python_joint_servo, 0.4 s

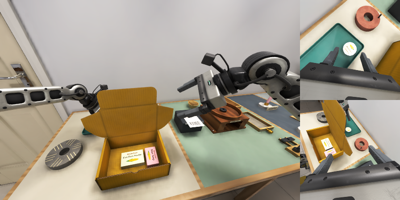R joints 52 65 -23 128 -87 74 -23, 415 -179 245, 48 59 -64, 88 -33 35, 110. L joints 103 35 -116 81 -61 42 -25, 581 106 91, 30 -49 -82, -86 -52 0, 67. Torso joints 281. Base. Camera 129 -15 429, 85 -15 -50, -17 -99 0
right.servo_j([0.900, 1.130, -0.396, 2.234, -1.519, 1.297, -0.404])
right.gripper.move(0.110)
left.servo_j([1.806, 0.611, -2.021, 1.417, -1.067, 0.727, -0.445])
left.gripper.move(0.067)
torso.move(0.281)
base.move(0.000, 0.000, 0.000)

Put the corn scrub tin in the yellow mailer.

left.servo_j([1.722, 0.553, -2.021, 1.354, -1.086, 0.671, -0.458])
